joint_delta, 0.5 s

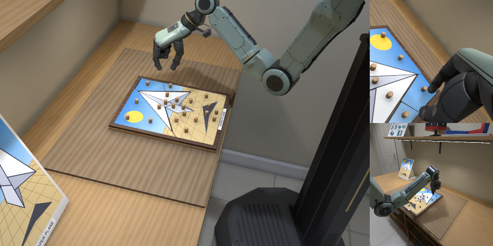R joints 38 12 111 24 -93 -35, 540 -241 119, 1 -1 -100, 100 7 1, 16, tips 19 32 149, 20 81 150, 8 54 87, -13 49 79. Torso joints 668. Base. Camera 624 994 895, -11 -76 -64, -99 7 8

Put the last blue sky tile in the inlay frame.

R629390711555367474498t500499500i500499500m500499501r500500500 B500500500
